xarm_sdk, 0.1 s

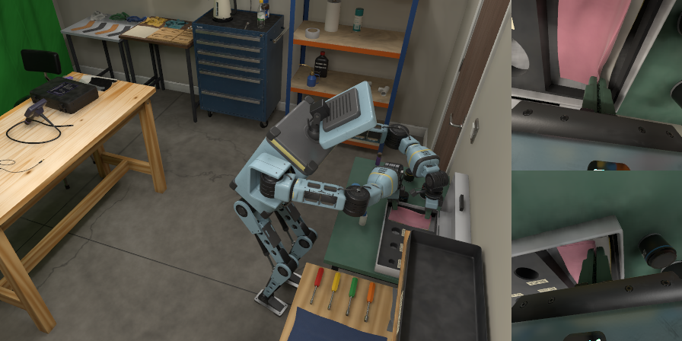R 493 159 862, 24 6 -97, -21 98 1, 2. L 634 182 862, 7 1 -100, -21 98 0, 2. Base. Camera 693 -1331 2192, -42 65 -63, 84 54 0
right.set_servo_cartesian([492.8, 159.4, 862.4, 179.6, 14.2, -167.7])
right.set_gripper_position(18)
left.set_servo_cartesian([634.1, 182.1, 861.5, -179.9, 4.0, -167.9])
left.set_gripper_position(18)
base.move(0.0, 0.0, 0.0)

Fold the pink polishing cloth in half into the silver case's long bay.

right.set_servo_cartesian([493.4, 158.7, 862.3, 179.6, 14.2, -167.7])
right.set_gripper_position(173)
left.set_servo_cartesian([634.2, 182.0, 861.7, -179.9, 4.0, -167.9])
left.set_gripper_position(173)
base.move(-0.1, 0.2, 0.0)
